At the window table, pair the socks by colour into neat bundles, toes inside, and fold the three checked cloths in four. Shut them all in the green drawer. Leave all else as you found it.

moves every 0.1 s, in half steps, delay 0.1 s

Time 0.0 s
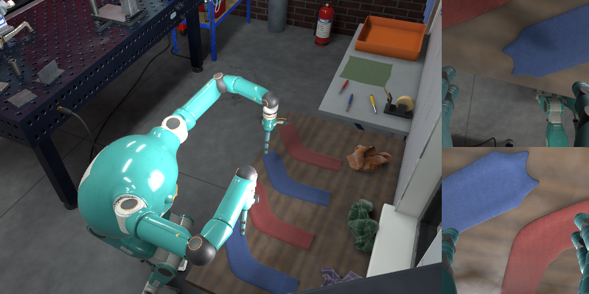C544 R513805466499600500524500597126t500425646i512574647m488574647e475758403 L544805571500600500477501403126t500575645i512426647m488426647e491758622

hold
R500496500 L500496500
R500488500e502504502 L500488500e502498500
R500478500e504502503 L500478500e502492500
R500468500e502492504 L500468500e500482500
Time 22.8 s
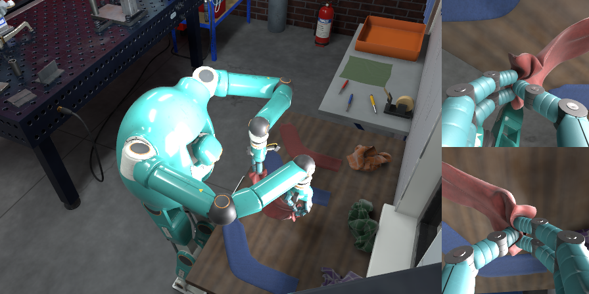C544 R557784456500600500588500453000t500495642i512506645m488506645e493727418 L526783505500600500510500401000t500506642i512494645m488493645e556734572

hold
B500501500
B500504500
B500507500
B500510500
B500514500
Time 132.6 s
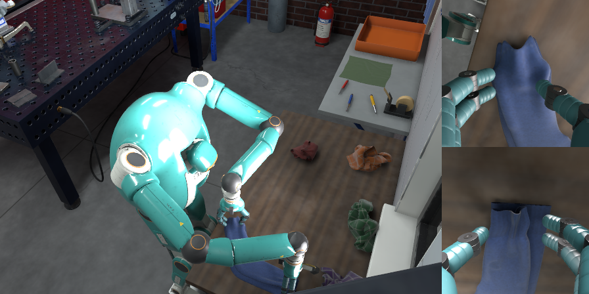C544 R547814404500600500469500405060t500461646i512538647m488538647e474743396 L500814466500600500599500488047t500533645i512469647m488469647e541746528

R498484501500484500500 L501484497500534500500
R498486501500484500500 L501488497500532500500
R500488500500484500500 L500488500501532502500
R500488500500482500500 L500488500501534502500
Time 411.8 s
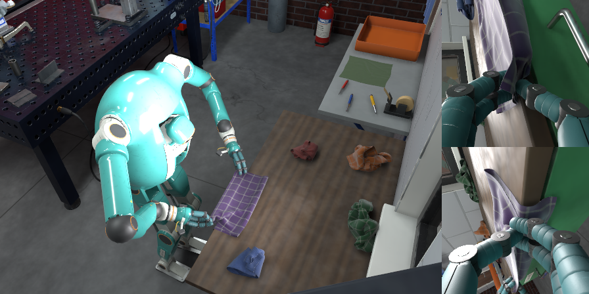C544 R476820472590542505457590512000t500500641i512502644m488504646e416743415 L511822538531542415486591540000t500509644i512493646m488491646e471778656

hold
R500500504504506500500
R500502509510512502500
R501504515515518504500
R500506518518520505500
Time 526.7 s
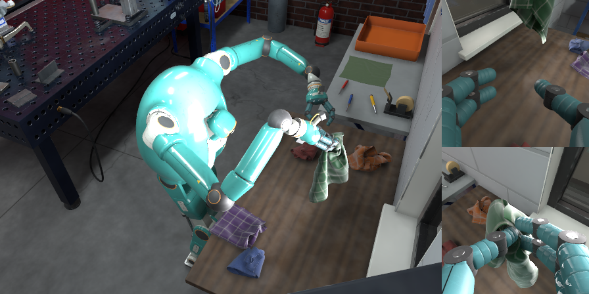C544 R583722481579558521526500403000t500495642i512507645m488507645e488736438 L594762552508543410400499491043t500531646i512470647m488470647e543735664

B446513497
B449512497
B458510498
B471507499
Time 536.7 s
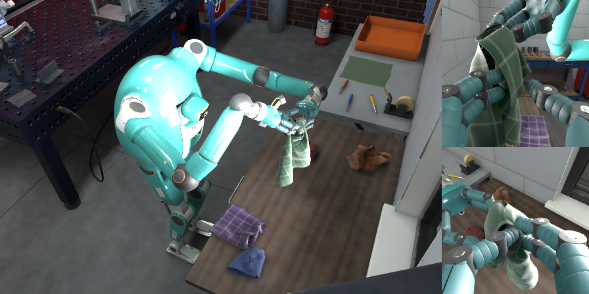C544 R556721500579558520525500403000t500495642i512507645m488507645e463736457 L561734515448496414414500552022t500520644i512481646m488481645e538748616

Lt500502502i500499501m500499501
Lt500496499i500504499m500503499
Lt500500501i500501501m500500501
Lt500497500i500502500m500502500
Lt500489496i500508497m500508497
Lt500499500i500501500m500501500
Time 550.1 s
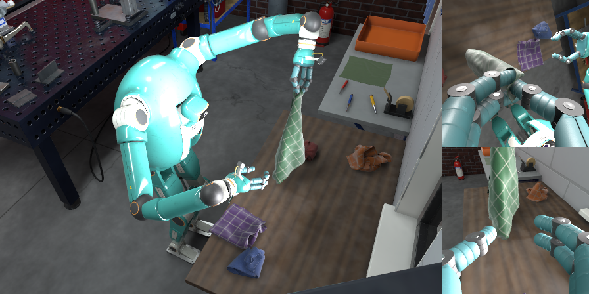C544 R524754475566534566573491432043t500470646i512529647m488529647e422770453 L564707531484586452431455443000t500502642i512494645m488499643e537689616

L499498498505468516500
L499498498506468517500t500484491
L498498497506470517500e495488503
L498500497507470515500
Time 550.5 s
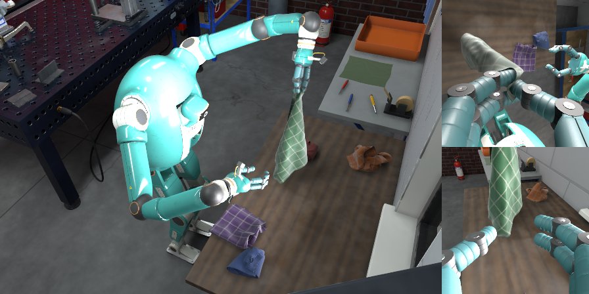C544 R524754475566534566573491432043t500470646i512529647m488529647e422770453 L563706531485586452453450427000t500502642i512494645m488499643e537688616

L499500498507468515500
L497498499505468516500
L499498498506468517500
L499498498506468517500m500511494
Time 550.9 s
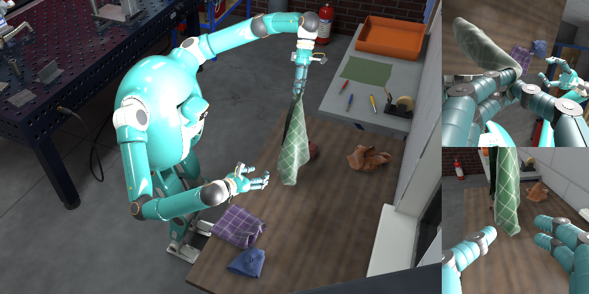C544 R523754475566534566573491432043t500470646i512529647m488529647e422770453 L563706530486586452478450416000t500502642i512494645m488499643e536686617

L499500498505470516500
L499498498505470516500
L499498498505470516500
L499498498505476511500i500517492
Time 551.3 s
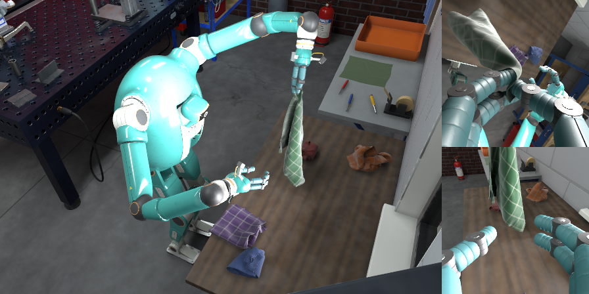C544 R524754475566534566573491432043t500470646i512529647m488529647e422770453 L563706530486586452505452413000t500502642i512494645m488499644e536685617

L499500498504482510500
hold
hold
L500500500500500500500
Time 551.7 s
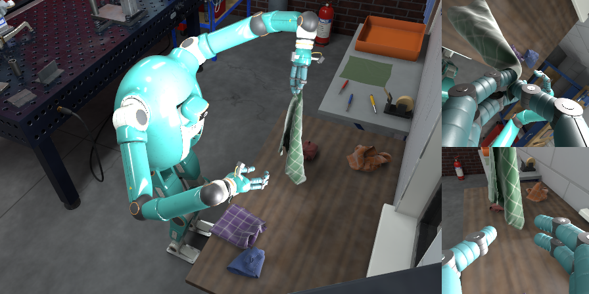C544 R523754475566534566573491432043t500470646i512529647m488529647e422770453 L563706529487587452520455413000t500502642i512495645m488499644e535684617

L500500500
hold
hold
hold
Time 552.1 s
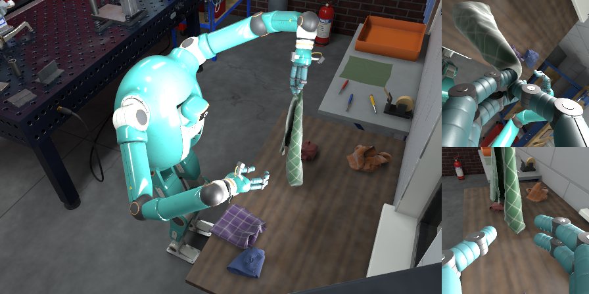C544 R523754475566534566573491432043t500470646i512529647m488529647e422770453 L563706529487587452520455413000t500502642i512495645m488499644e535684617

hold
hold
hold
hold
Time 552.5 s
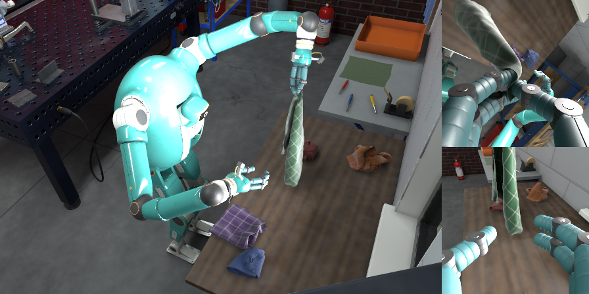C544 R524754475566534566573491432043t500470646i512529647m488529647e422770453 L563706529487587452520455413000t500502642i512495645m488499644e535684617

hold
Lt500484490
hold
hold
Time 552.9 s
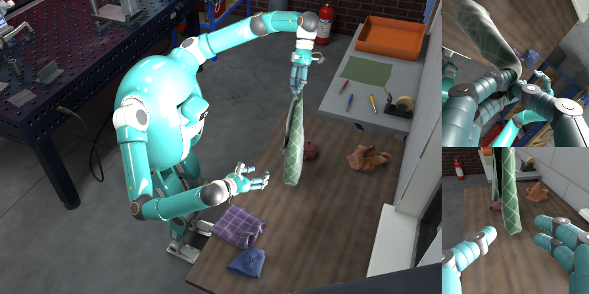C544 R524754475566534566573491432043t500470646i512529647m488529647e422770453 L563706529487587452520455413000t500502642i512495645m488499644e535684617

hold
hold
hold
hold
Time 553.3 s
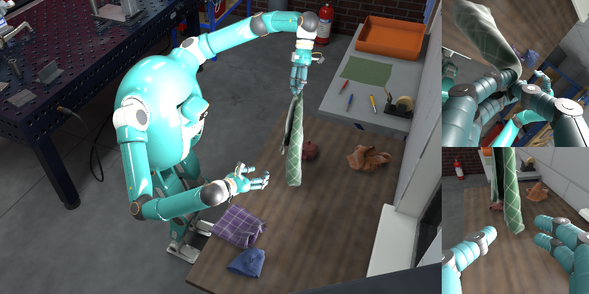C544 R524754475566534566573491432043t500470646i512529647m488529647e422770453 L563706529487587452520455413000t500502642i512495645m488499644e535684617

hold
hold
hold
hold
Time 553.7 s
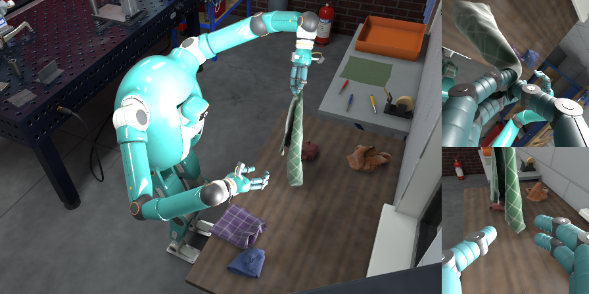C544 R524754475566534566573491432043t500470646i512529647m488529647e422770453 L563706529487587452520455413000t500502642i512495645m488499644e535684617

hold
hold
hold
hold
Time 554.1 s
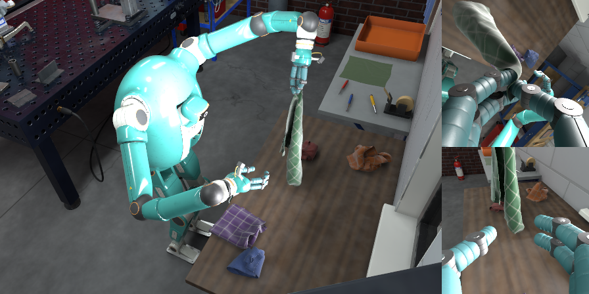C544 R524754475566534566573491432043t500470646i512529647m488529647e422770453 L563706529487587452520455413000t500502642i512495645m488499644e535684617

hold
hold
hold
hold
hold
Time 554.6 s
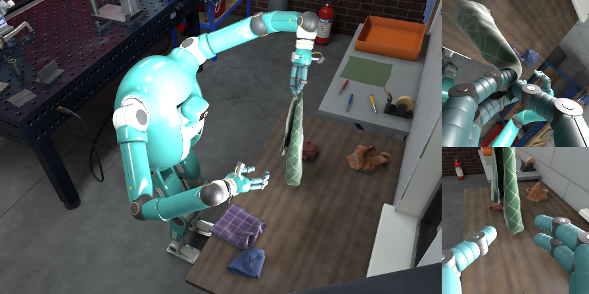C544 R524754475566534566573491432043t500470646i512529647m488529647e422770453 L563706529487587452520455413000t500502642i512495645m488499644e535684617

hold
hold
hold
hold
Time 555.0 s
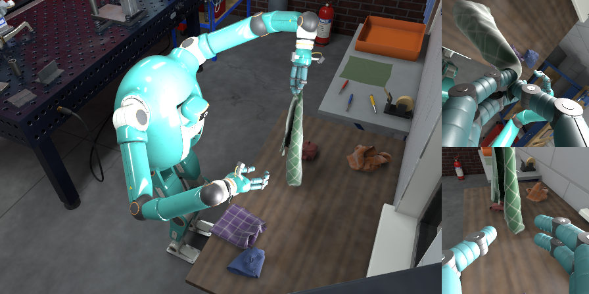C544 R524754475566534566573491432043t500470646i512529647m488529647e422770453 L563706529487587452520455413000t500502642i512495645m488499644e535684617

hold
hold
R505508509504498500500
R510516517508494498500
R517528524512490497500
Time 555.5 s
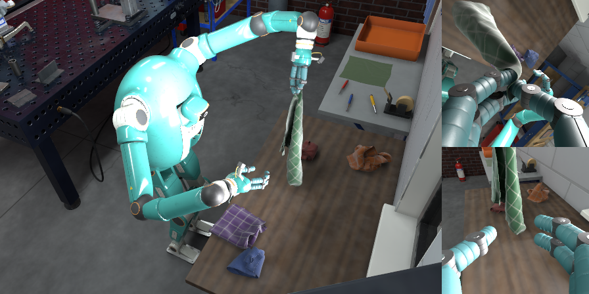C544 R524755476566533568573493432043t500470646i512529647m488529647e422770454 L563706529487587452520455413000t500502642i512495645m488499644e535684617

R522534531514488496500t500501500i500499500m500499500
R523538537514488496500
R523538537514488496500t500502500
R523536537514488496500i500499500m500499500
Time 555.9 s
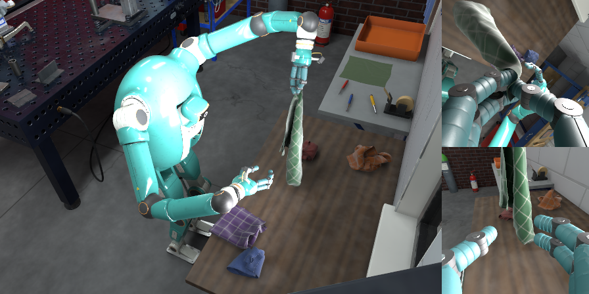C544 R529762484560524576579497439042t500470646i512529647m488529647e427776459 L563706529487587452520455413000t500502642i512495645m488499644e535684617

R524534539514488496500i500499500
R525530541511488495500i500498500m500498500
R525528541509488495500t500501500m500499500
R526528543509488495500m500498500
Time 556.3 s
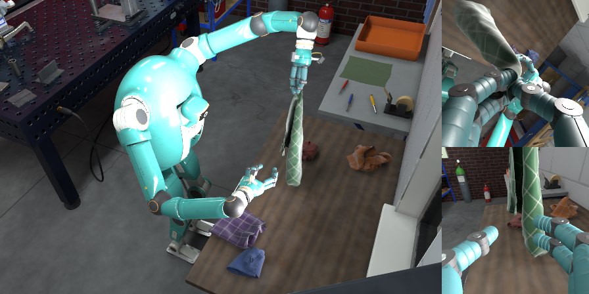C544 R534769492553514583584500446039t500471646i512528647m488528647e434780466 L563706529487587452520455413000t500502642i512495645m488499644e535684617

R526528543507488496500t500502500i500499500
R526528543507488496500i500499500m500498500
R523526542507490496500m500499500
R519522535507492496500i500499500m500499500
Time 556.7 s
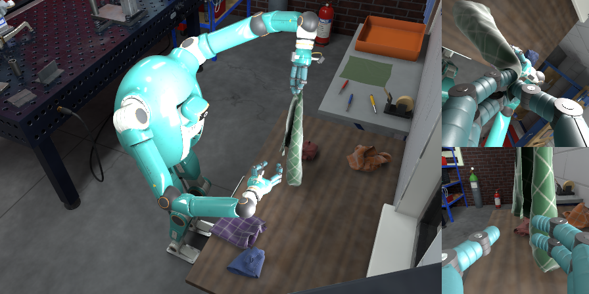C544 R539775502546507589589500454036t500473646i512526647m488526647e441782472 L563706529487587452520455413000t500502642i512495645m488499644e535684617

R515514524505494497500
R507508512502496499500
R502504503i500499500
hold
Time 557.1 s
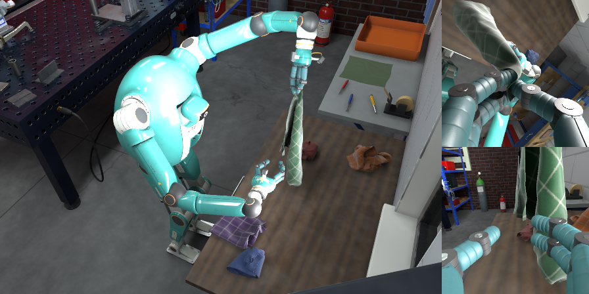C544 R541778507542503591591500458035t500473646i512526647m488525647e446782476 L563706529487587452520455413000t500502642i512495645m488499644e535684617

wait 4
R501500497
hold
hold
hold
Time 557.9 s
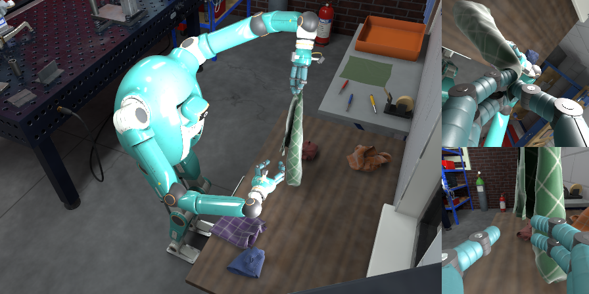C544 R541778506542504591591500458035t500473646i512525647m488525647e446782476 L563706529487587452520455413000t500502642i512495645m488499644e535684617

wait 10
R500500504500506500500t500501500m500499500
R499498510500514500500i500499500
R499498517500524500500
R500498519500530500500t500502500
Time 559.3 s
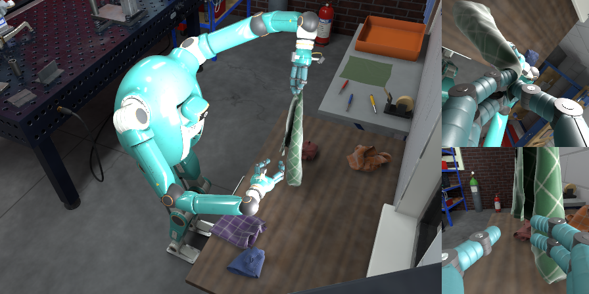C544 R542778508549504587587500451033t500474646i512525647m488525647e443784477 L563706529487587452520455413000t500502642i512495645m488499644e535684617

R501498521500532500500t500501500i500499500m500499500
R502498522502532499500t500502500
R500498523502532499500t500501500i500499500m500498500
R499498522500532500500t500502500m500499500
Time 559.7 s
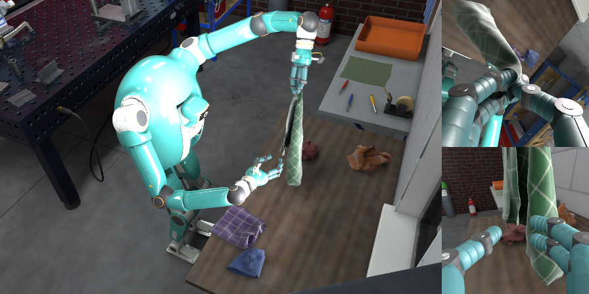C544 R542777512568504573573500432031t500476646i512524647m488524647e433792482 L563706529487587452520455413000t500502642i512495645m488499644e535684617

R499498522500532500500t500501500i500499500m500499500
R502498522502530499500
R505498523502526499500i500499500m500499500
R506498522500520500500i500499500
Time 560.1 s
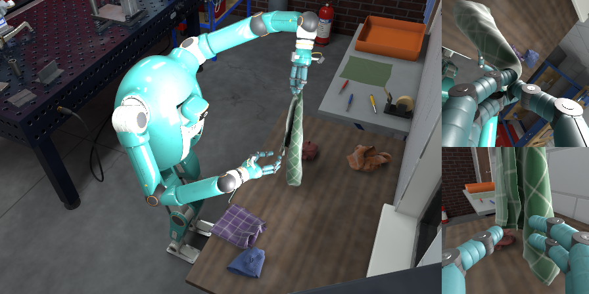C544 R543777516583503556556500417029t500477646i512523647m488523647e425797489 L563706529487587452520455413000t500502642i512495645m488499644e535684617

R508498521500510500500i500499500m500499500
R509498523
R512500523
R512500523t500501500i500499500m500499500
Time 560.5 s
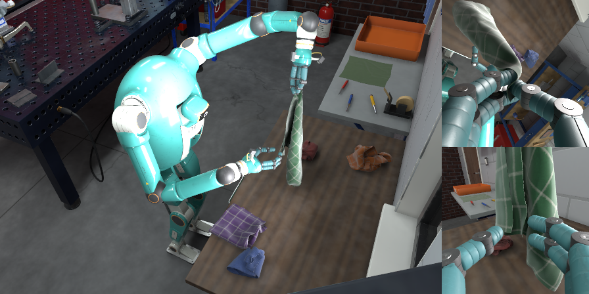C544 R545776521587503550550500413028t500477646i512522647m488522647e424800494 L563706529487587452520455413000t500502642i512495645m488499644e535684617

R509500518
R506500513
hold
R501500502
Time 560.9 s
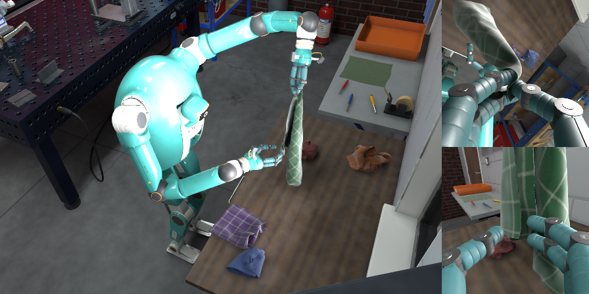C544 R546776525587503550550500413026t500478646i512521647m488521647e426800497 L563706529487587452520455413000t500502642i512495645m488499644e535684617

hold
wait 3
R502500503
R505500509
R507500515
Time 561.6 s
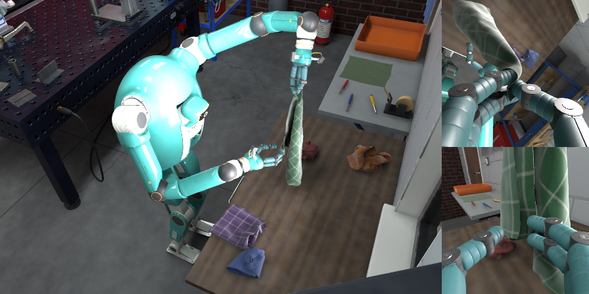C544 R547776525587503550550500413026t500478646i512521647m488521647e426800497 L563706529487587452520455413000t500502642i512495645m488499644e535684617

R509500518
R510500520
R508500521
R507502519
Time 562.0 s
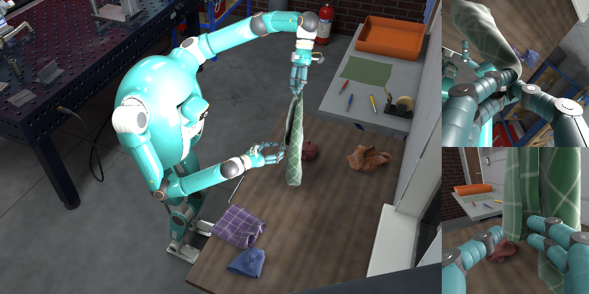C544 R548776529587503550550500413026t500478646i512521647m488521647e428800499 L563706529487587452520455413000t500502642i512495645m488499644e535684617

R507500519
R506500517
R503500512
hold
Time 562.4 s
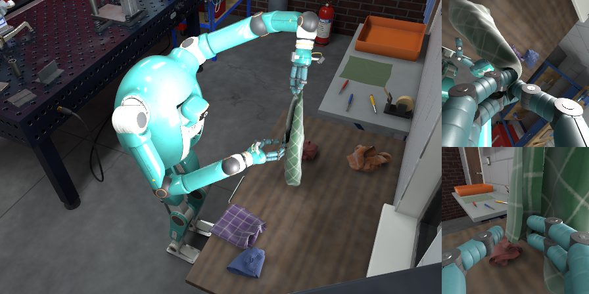C544 R550776533587503550550500413026t500478646i512521647m488521647e430800502 L563706529487587452520455413000t500502642i512495645m488499644e535684617

R501500502
hold
R500500500
hold
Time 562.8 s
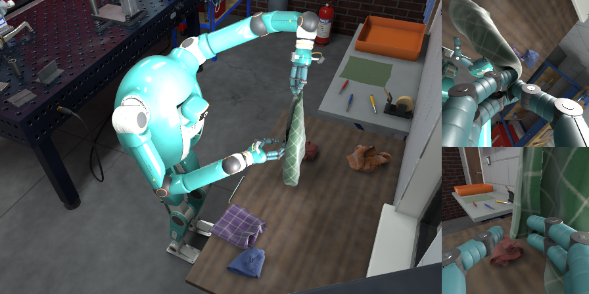C544 R550776534587503550550500413026t500478646i512521647m488521647e430800503 L563706529487587452520455413000t500502642i512495645m488499644e535684617

hold
hold
hold
hold
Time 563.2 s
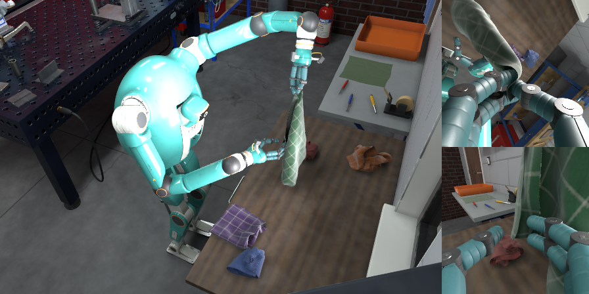C544 R550776534587503550550500413026t500478646i512521647m488521647e430800503 L563706529487587452520455413000t500502642i512495645m488499644e535684617

hold
hold
hold
hold
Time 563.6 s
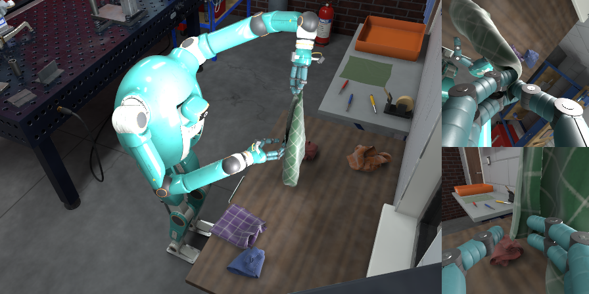C544 R550776534587503550550500413026t500478646i512521647m488521647e430800503 L563706529487587452520455413000t500502642i512495645m488499644e535684617

hold
hold
hold
hold
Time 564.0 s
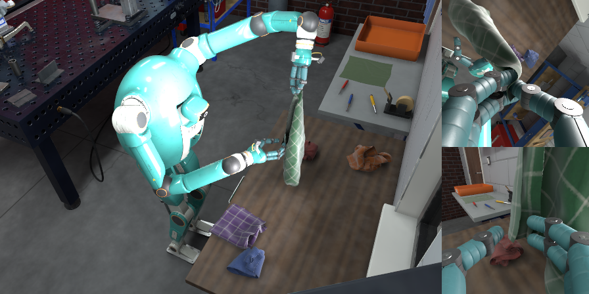C544 R550776534587503550550500413026t500478646i512521647m488521647e430800503 L563706529487587452520455413000t500502642i512495645m488499644e535684617

hold
hold
hold
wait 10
R504500502
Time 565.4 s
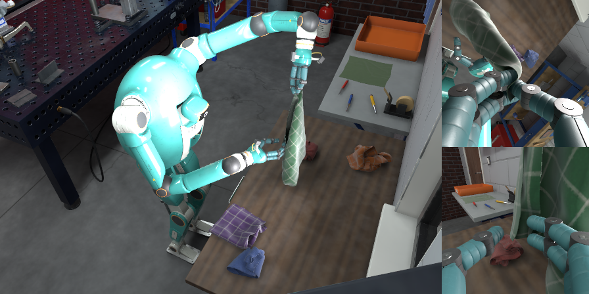C544 R550776534587503550550500413026t500478646i512521647m488521647e430800503 L563706529487587452520455413000t500502642i512495645m488499644e535684617

R506500506
R511502510
R513502510
R515502512
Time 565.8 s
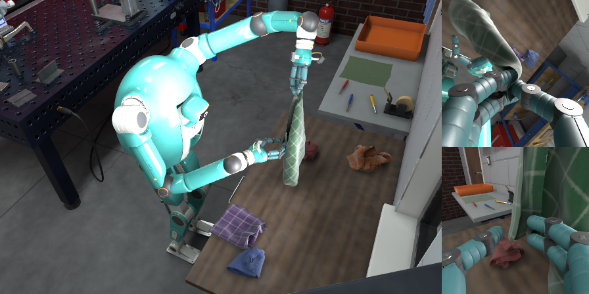C544 R552777535587503550550500413026t500478646i512521647m488521647e431800503 L563706529487587452520455413000t500502642i512495645m488499644e535684617

R513502513
R511502510
R509502506
hold
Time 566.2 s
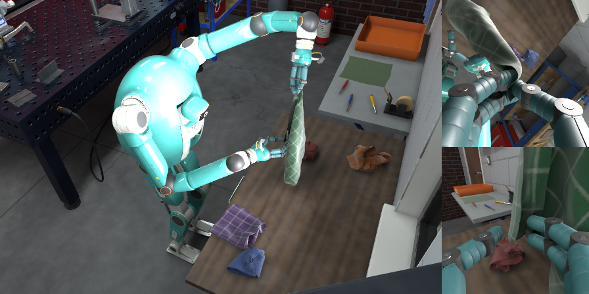C544 R554777537587503550550500413026t500478646i512521647m488521647e434800505 L563706529487587452520455413000t500502642i512495645m488499644e535684617

hold
hold
hold
hold
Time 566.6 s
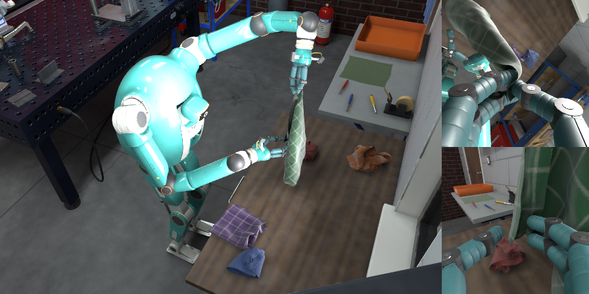C544 R555777538587503550550500413026t500478646i512521647m488521647e434800505 L563706529487587452520455413000t500502642i512495645m488499644e535684617

hold
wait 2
R498500501t500503499i500498500m500499500
Rt500508498i500495499m500495499
R498498504t500502500i500499500m500499500
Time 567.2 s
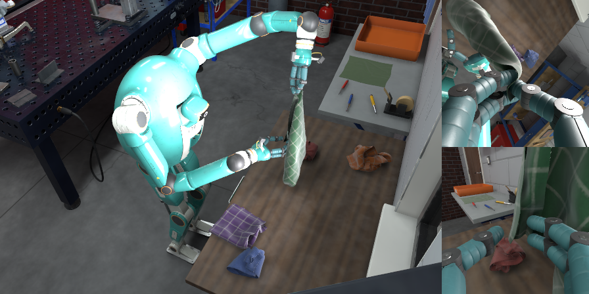C544 R555777538587503550550500413026t500478646i512521647m488521647e434800505 L563706529487587452520455413000t500502642i512495645m488499644e535684617

R499498506t500507497i500494498m500494498
Rt500501501i500498501m500498501
R502500503t500504499i500496499m500497499
R505498504t500511496i500491497m500491497
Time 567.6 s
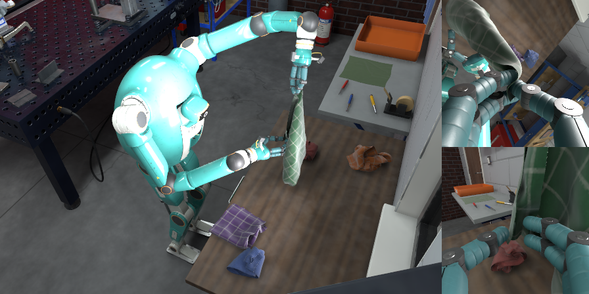C544 R554777539587503550550500413014t500485644i512516646m488517646e434800506 L563706529487587452520455413000t500502642i512495645m488499644e535684617

R508498505t500520490i500484493m500484493
R510498505t500515494i500488496m500488496
R510498505t500505499i500495499m500495499
Rt500499502i500499501m500500502
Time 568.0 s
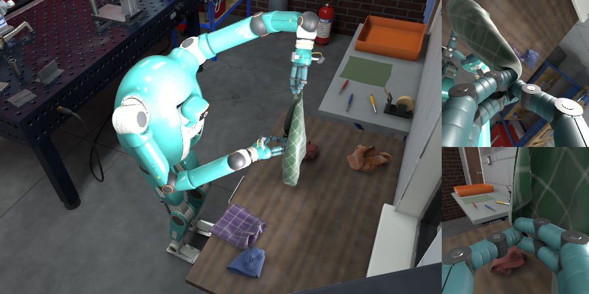C544 R556777540587503550550500413000t500497639i512507643m488507642e435799506 L563706529487587452520455413000t500502642i512495645m488499644e535684617

Rt500498502i500500501m500501502
Rt500496502i500501501m500502501
Rt500496502i500501501m500502501
Rt500496502i500502501m500502501
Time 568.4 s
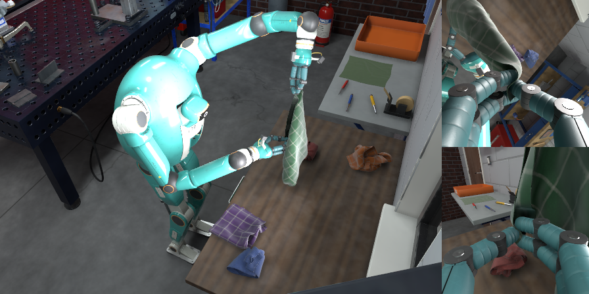C544 R556776540587503550550500413000t500495642i512508644m488508645e436799507 L563706529487587452520455413000t500502642i512495645m488499644e535684617

Rt500497502i500502501m500502501
Ri500502501m500502501
Rt500498501
hold
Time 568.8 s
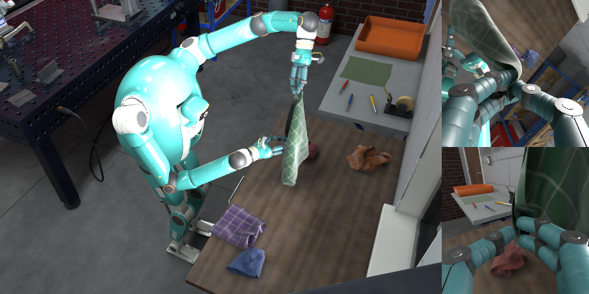C544 R556776540587503550550500413002t500491644i512510646m488510645e436799507 L563706529487587452520455413000t500502642i512495645m488499644e535684617

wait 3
R503500501t500499501i500501501m500501501
Rt500498501
R501498502
R501498502m500499500
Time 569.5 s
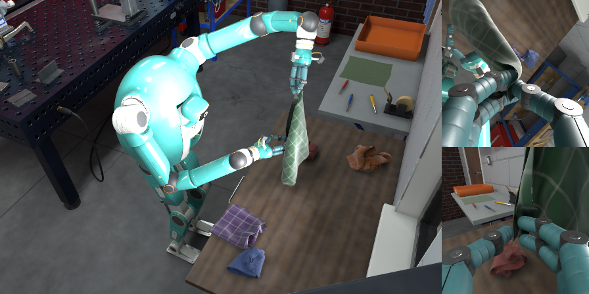C544 R557776540587503550550500413006t500489645i512511647m488512647e436799507 L563706529487587452520455413000t500502642i512495645m488499644e535684617

Ri500499500m500499500
R503500501t500504499i500496499m500497499
R503498501t500509496i500492497m500493497
R503498501t500517492i500487494m500487494
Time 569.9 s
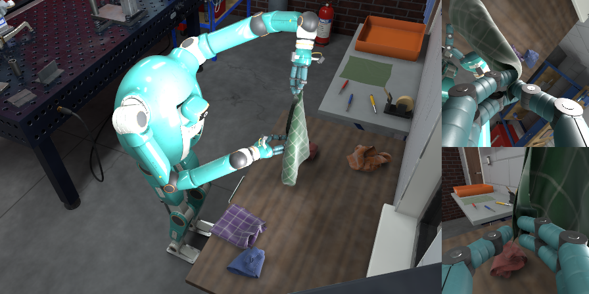C544 R557776540587503550550500413003t500490645i512509646m488510646e437799507 L563706529487587452520455413000t500502642i512495645m488499644e535684617

R501498502t500521488i500484492m500483492
R501500502t500517490i500486493
hold
Rt500514492i500487494
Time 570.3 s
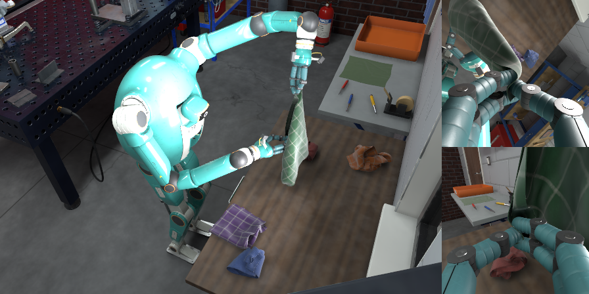C544 R557776541587504550550500413000t500498641i512504644m488503644e437799507 L563706529487587452520455413000t500502642i512495645m488499644e535684617

hold
hold
hold
R494500499i500486493 L501500502496496505500
R488498496500498500500 L500500504490494511500
